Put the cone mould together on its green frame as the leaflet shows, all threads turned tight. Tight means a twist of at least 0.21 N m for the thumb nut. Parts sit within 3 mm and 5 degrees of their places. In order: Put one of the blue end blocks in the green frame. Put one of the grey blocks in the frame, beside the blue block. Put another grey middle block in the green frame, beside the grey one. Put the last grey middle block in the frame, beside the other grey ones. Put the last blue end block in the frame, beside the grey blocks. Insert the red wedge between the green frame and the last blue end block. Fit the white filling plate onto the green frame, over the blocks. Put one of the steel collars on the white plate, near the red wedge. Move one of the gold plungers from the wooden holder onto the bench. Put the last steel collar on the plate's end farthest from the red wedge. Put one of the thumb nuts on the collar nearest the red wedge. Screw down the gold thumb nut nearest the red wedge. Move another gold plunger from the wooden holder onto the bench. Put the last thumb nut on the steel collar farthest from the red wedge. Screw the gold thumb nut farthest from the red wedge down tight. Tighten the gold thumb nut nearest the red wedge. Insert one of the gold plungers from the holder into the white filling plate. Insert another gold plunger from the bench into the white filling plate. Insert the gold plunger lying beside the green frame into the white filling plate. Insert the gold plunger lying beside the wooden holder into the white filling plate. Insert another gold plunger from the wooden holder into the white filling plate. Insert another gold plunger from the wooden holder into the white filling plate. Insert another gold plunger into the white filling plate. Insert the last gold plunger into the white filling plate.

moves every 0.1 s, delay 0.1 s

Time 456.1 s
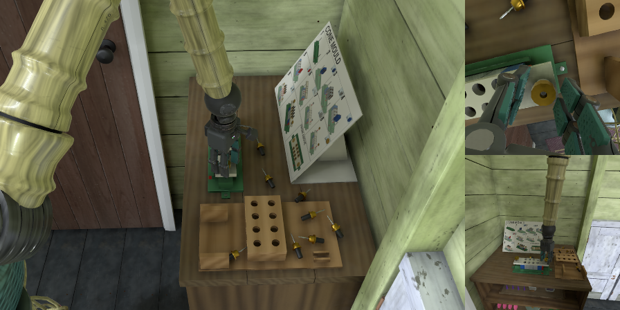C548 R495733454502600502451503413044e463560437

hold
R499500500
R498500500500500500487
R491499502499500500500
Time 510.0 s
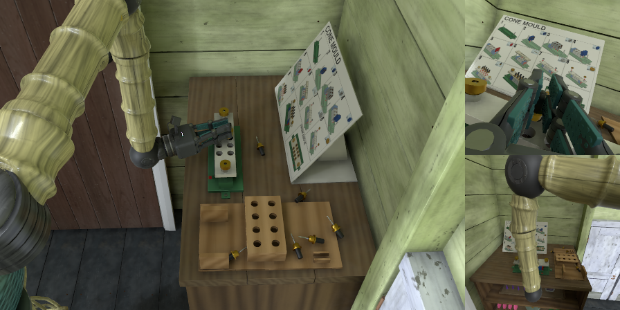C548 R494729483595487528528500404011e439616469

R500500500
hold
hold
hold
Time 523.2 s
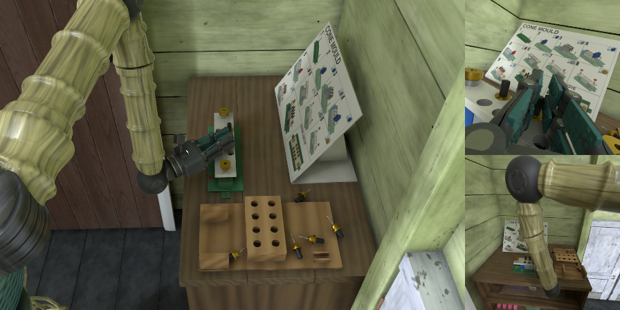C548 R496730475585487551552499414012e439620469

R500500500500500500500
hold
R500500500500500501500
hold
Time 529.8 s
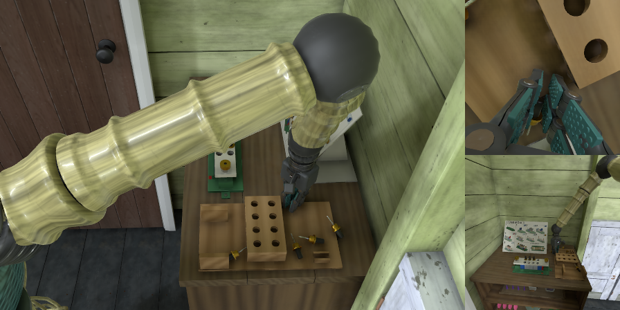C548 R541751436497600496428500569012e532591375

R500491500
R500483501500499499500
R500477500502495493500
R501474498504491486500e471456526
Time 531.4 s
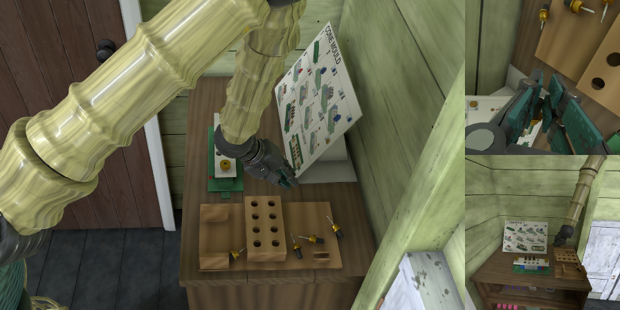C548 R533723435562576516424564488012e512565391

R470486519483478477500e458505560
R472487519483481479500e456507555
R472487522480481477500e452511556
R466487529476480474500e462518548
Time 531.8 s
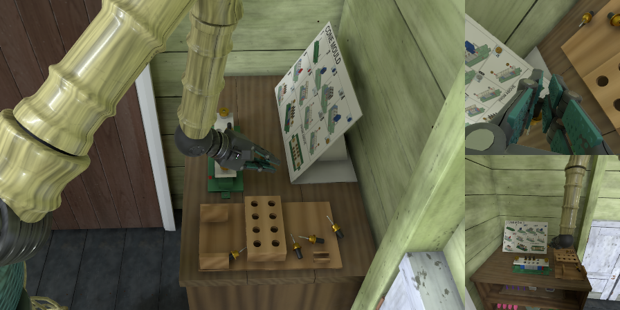C548 R521717443579557522459576449012e492565419

R463487532474482473500e475525537
R468489529475486474500e480526532
R473492526476488476500e464523537
R476496526475489476500e443522545
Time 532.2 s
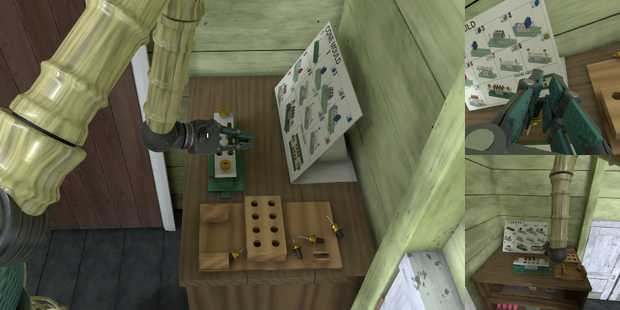C548 R507712456591534525501556417012e479573436

R475498527474491475500e431525547
R477502523474493475500e434531542
R484508516476496477500e444537535
R492515509482497483500e463537525
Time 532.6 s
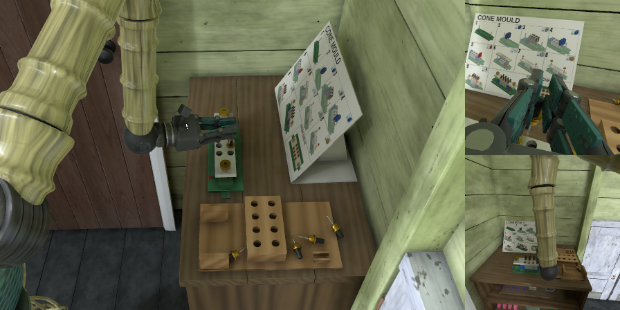C548 R497712466596511527525515405012e453584455

R497517504491499491500
R499513500497500497500
R500506500499500499500
hold
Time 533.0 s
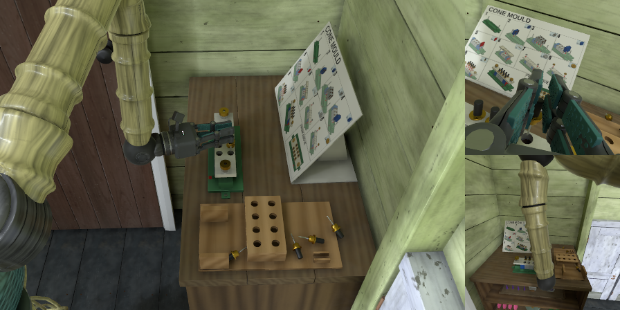C548 R496718468596503528528500404012e443596463

hold
hold
R500500500
R500502500
R500504500
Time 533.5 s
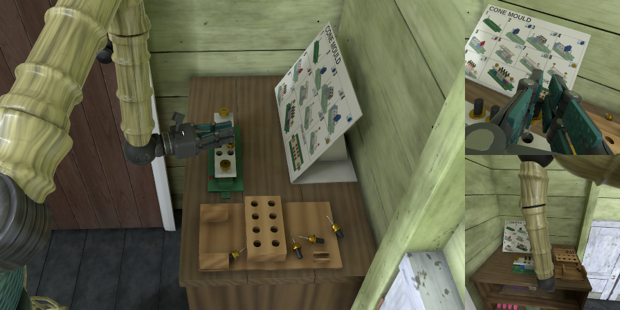C548 R496718468596503528528499404012e443597463

R500505500
R500505500
R500505500
R500505500
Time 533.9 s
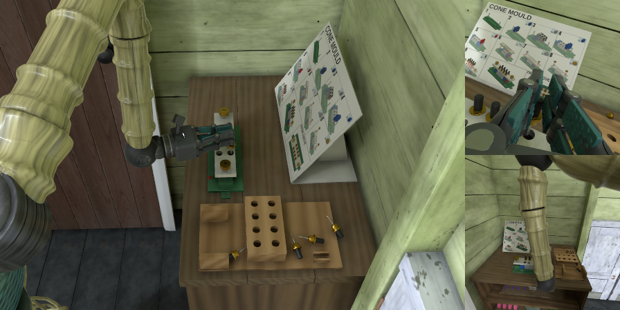C548 R496720468596503528528499404012e443599464

R500506500
R499506500
R499505500
R500504499e505504500
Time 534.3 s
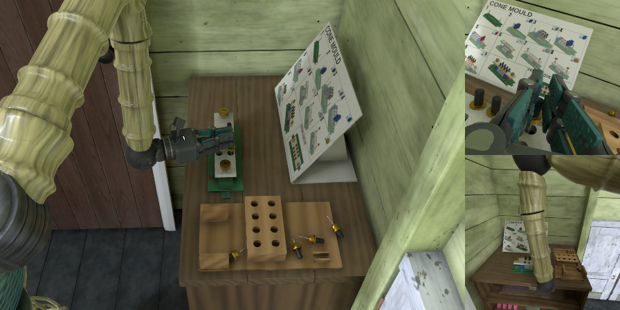C548 R496723468596503528528499404012e443602465

R500504499
R500505499
R499506500
R499505500
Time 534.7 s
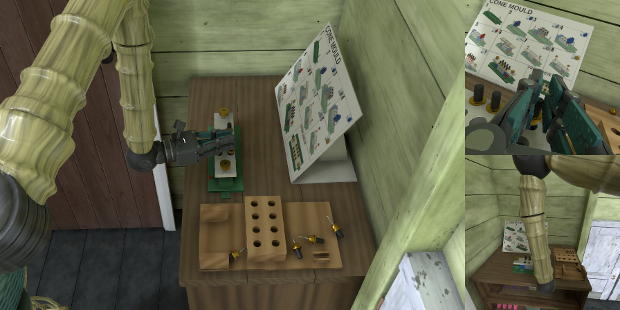C548 R496725468596503528528499404012e444604465

R500505500
R500505500
R500505500
R500505500
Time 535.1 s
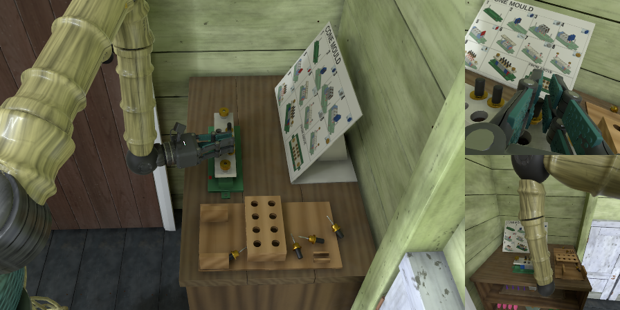C548 R496727468596503528528499404012e444606465

R500505500
R500504499
hold
R500500500
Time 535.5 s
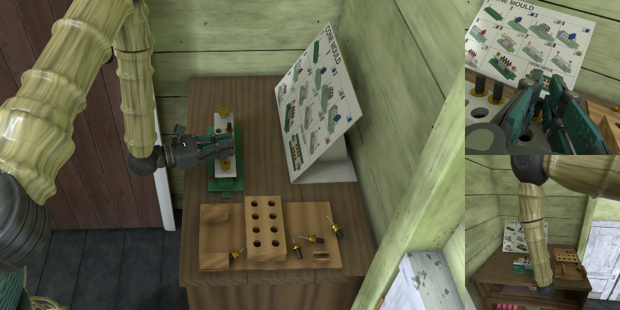C548 R496729468596502528528500404012e443608466

hold
hold
hold
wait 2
R500500499500500500510
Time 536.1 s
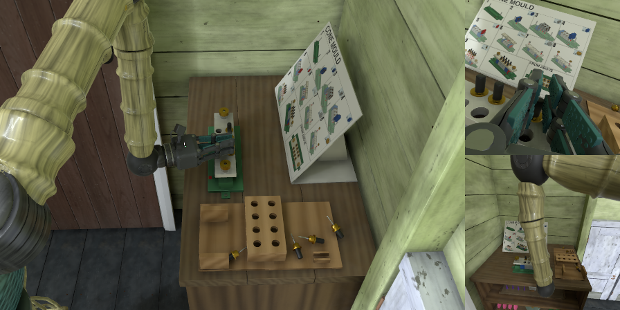C548 R496729468596503528528499404012e443608466

R500500499500500500506
hold
hold
R498499500
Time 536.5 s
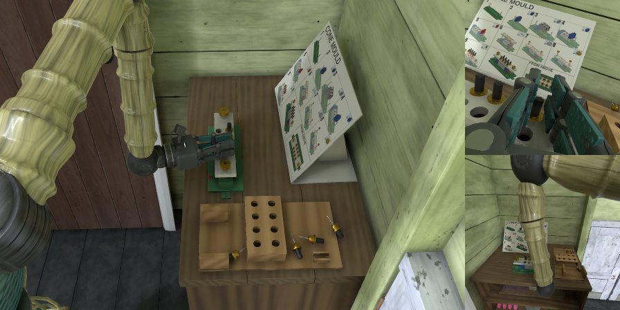C548 R496729468596503528528499404018e443608466

R492498498
R484496495500500501500
R476490489503501507500
R474484483507504514500e512465488
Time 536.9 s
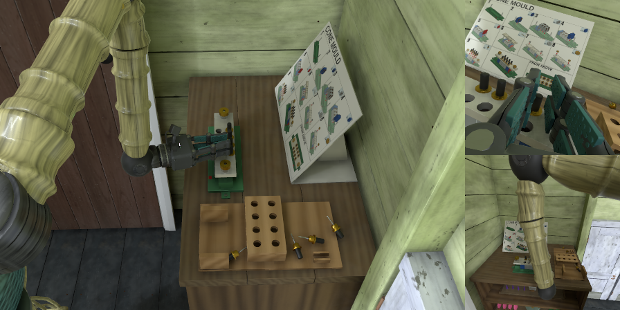C548 R492728467596505528528500404018e442607466

R488479475511507521500e537449475
R506477470514510527500e553437461
R521482466515514531500e540429456
R528488463515517533500e523429454
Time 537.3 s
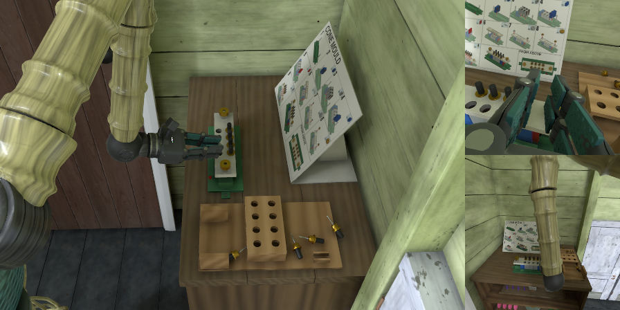C548 R489719456593532520512525404018e454587456

R526495463513519531500e522441455
R523502466510519527500e543459451
R524507467509519525500
R526512466507520524500
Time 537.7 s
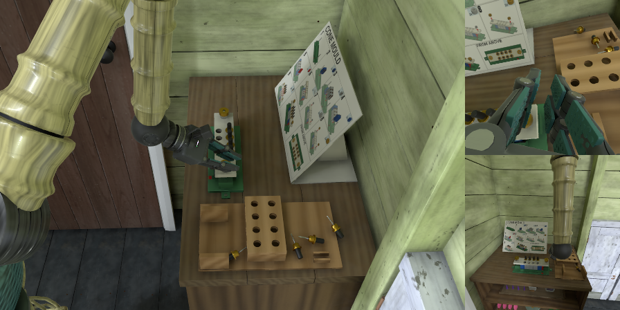C548 R499719441575565507473540412018e467563437

R525515464506522524500
R524517461505524524500
R529519456503528526500
R531520456501528525500e537501450
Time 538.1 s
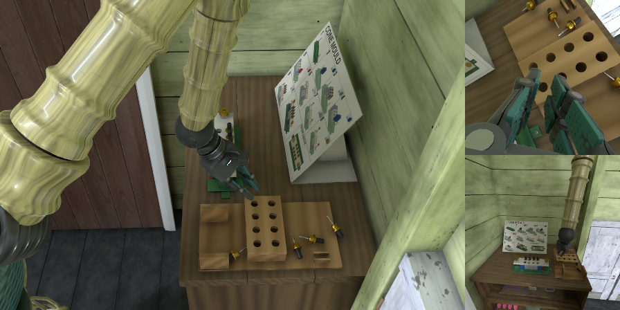C548 R510726424547588493433531432018e495558409

R529516464499524520500e526504465
R525512471498519515500e526509466
R522509476498516512500e530513461
R518508478497513510500e530515458
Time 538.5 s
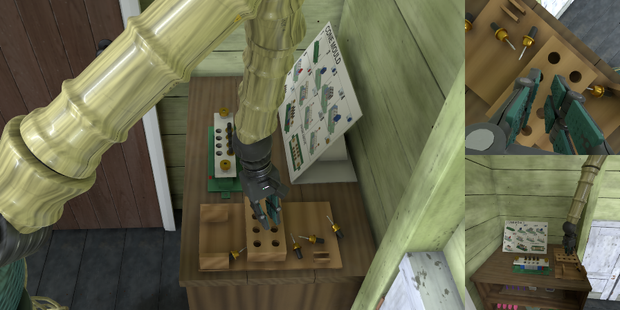C548 R522733409516597483409508460018e509560390

R513505484498508507500e523513466
R506503493499504503500e511507482
Re503502497
hold
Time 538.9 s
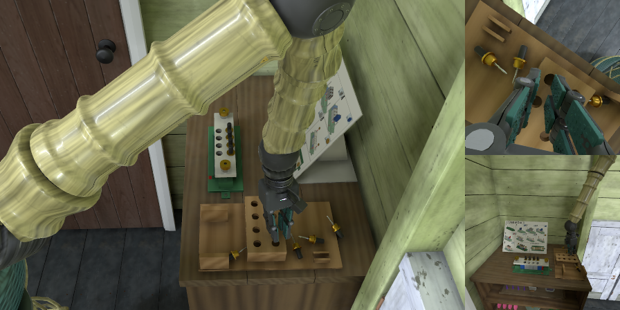C548 R527735404505598480405499470018e518565376

R497497501
hold
hold
R508501496
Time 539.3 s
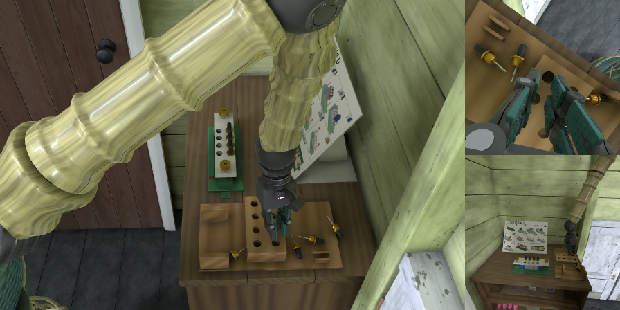C548 R526734404506598480405500469018e518565376

R516500493
R525498488e509504477
R533499482e511506472
R529511480e512512482
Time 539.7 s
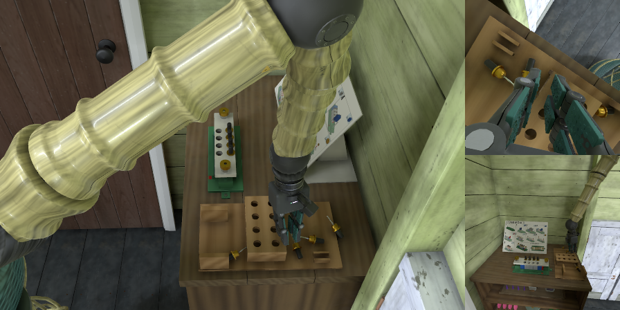C548 R534735400506598480405499470018e520566370

R518526483e513521499
R508532488e511524511
R502529493e508522515
R499520496e505516512
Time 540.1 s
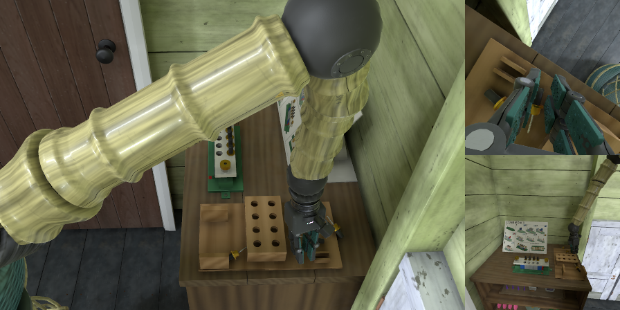C548 R542745393505598480405499470018e526574367

R499512497500500499500e503509508
R500505498e501504504
hold
hold
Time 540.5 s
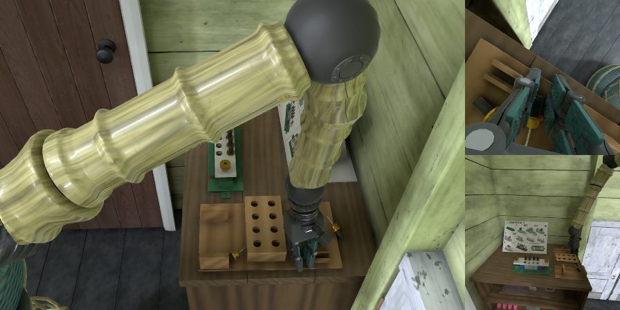C548 R542750392506598480405500470018e528579370

hold
R500500500500500500490
hold
hold
hold
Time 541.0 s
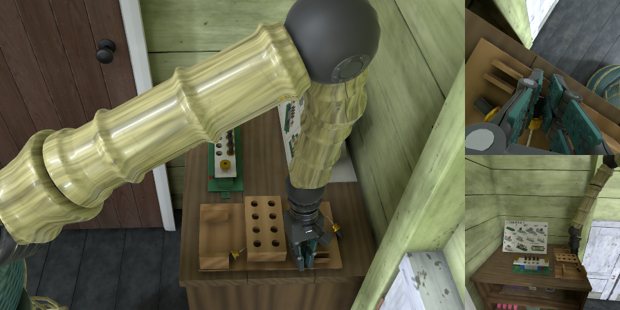C548 R542750392506598480405500469012e528579370

R499497500
R499490502
R500481506
R502472513500499500500
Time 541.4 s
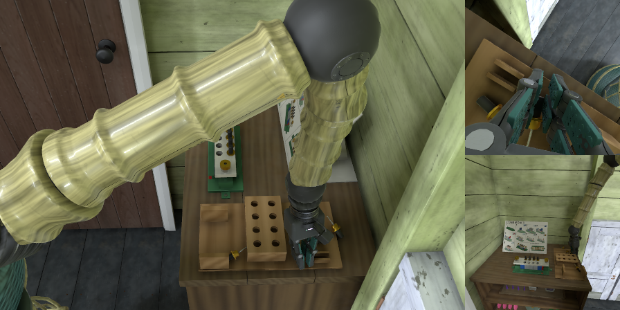C548 R542747393506598480405500470012e527578369

R504469525499498500500e495485487
R503472541499496500500e497493496
R497480552500495501500
R488488557500494501500
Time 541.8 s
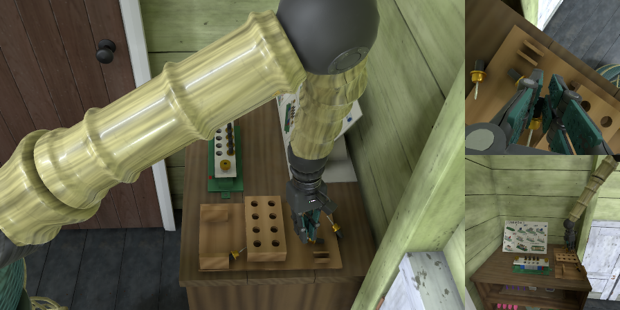C548 R543735406507598480406499465012e525572366

R479494558500493501500
R471497557500493500500e491507539
R469501555501493500500e489508540
R469507552501493500500e488510543
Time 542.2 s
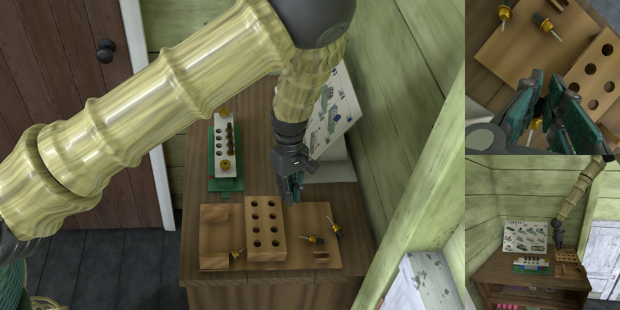C548 R534733431508598479410498456012e522573380

R472515546501493500500
R480525535501494500500
R489532521502495500500
R496532508
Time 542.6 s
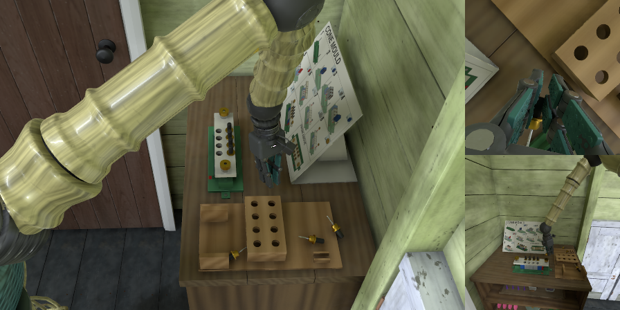C548 R524741449510598480415498448012e517579399

R499526501501499499500
R500517499e500512508
R499509499e502507502
Re502502499
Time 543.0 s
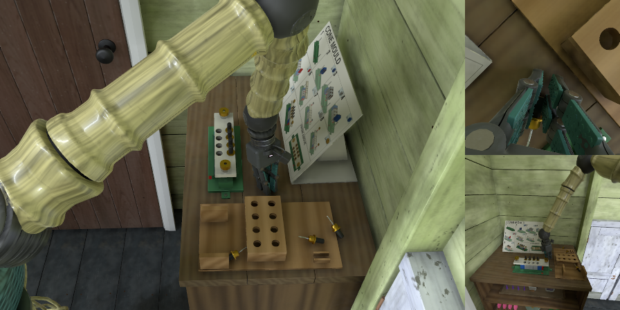C548 R524751450511598481416500446012e516587407

hold
hold
hold
R500499500500500500512
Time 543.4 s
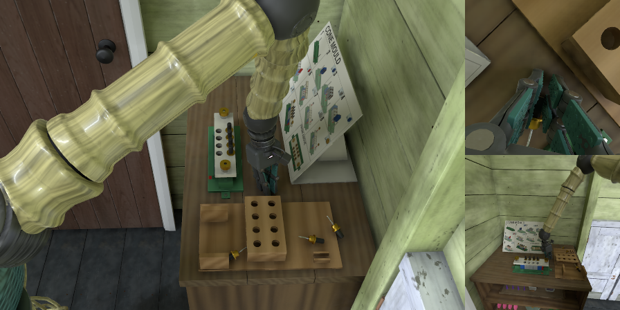C548 R524752450511598482416500446012e516588407

hold
hold
R499500500
R499498501
R498492502
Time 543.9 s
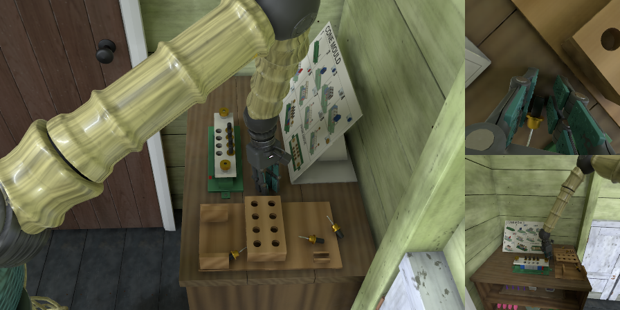C548 R524752450511598482416500446024e516588407

R498483504502500501500
R498475510505500503500
R499470517509500506500
R500468524514500510500
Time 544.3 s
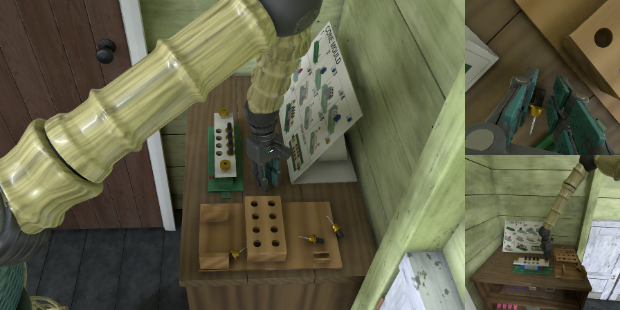C548 R523745452509598485416500446024e517584402

R501472524516500511500e530505441
R502481516513500508500
R500490509508500505500
R499496505504500503500
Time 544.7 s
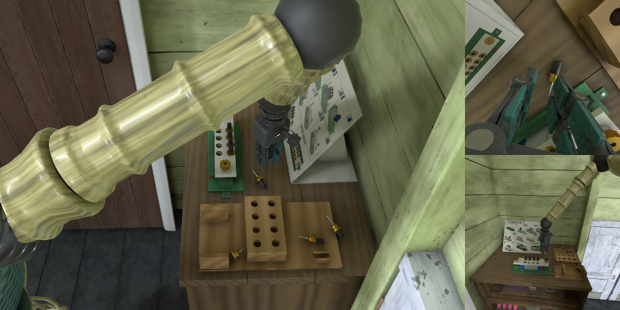C548 R524734461496600505416500446024e526584382

R498499502
hold
hold
hold
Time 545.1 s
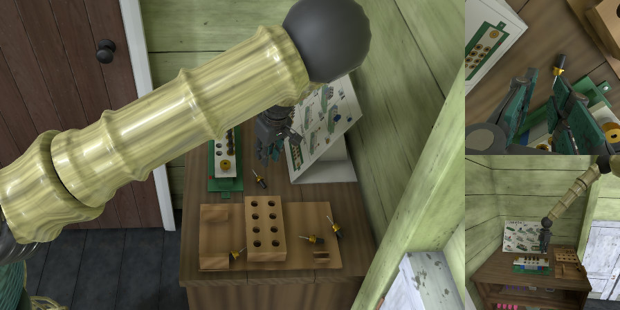C548 R523733462494599509416499446024e528585378

R500505495
R500510488500499499500
R502517478
R503523471500499500500
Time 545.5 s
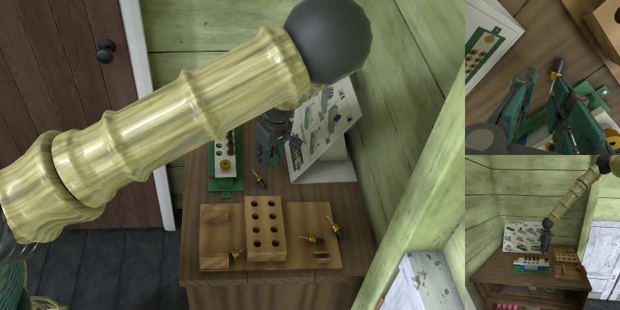C548 R524735459494599508416500446024e529586378

R502526473500499500500e507513493
R501525483500499500500e505514500
R499523494
R498520500
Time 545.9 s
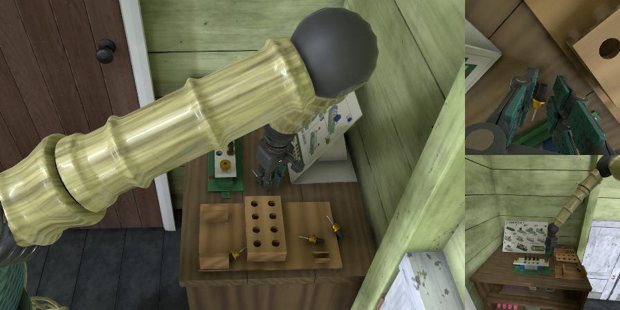C548 R525746449494599509417500445024e531590376

R498514501
R498508500
R499503500
hold
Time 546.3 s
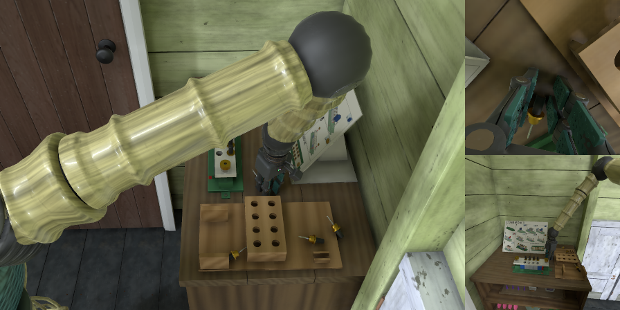C548 R524752449494599508417500445024e531593381

hold
R499502500500500500490
R499502500501500501490
R499502500501499501490
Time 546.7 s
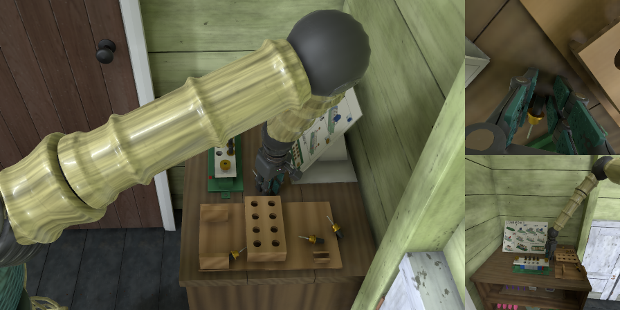C548 R524752449495600508417500445024e530593381

R499502500500499500493
R499502501500500500500
hold
hold
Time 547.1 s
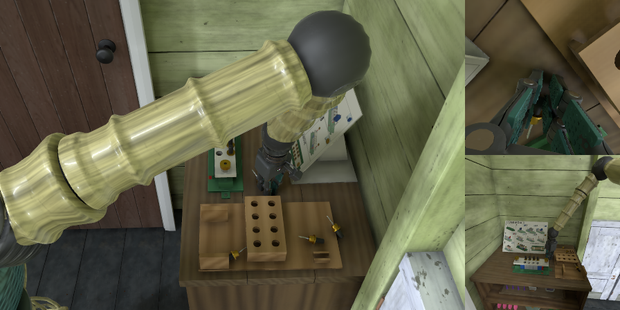C548 R524753449494599508417500444012e531594381

hold
R500497499
R501488499
R499474503502497496500e494478494
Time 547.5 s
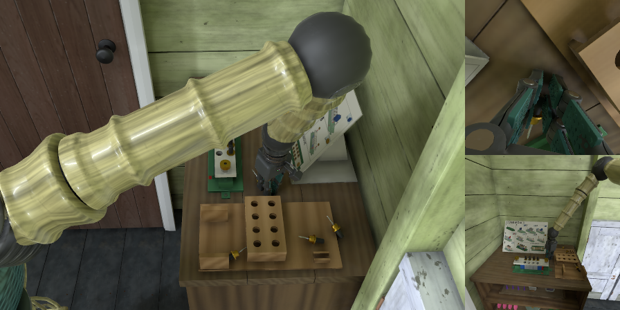C548 R524752449494599509417500444012e531594380

R496461511506493489500e483461504
R492459516508490485500e472453518
R489469518507490485500e470460526
R487478516506490486500e479476519
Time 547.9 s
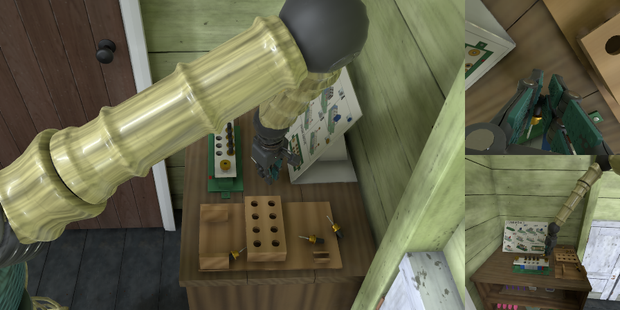C548 R524739453506599516423515438012e524579382

R488481515506490486500e494491502
R491482515506491486500
R488478519506488481500
R480472525507484473500
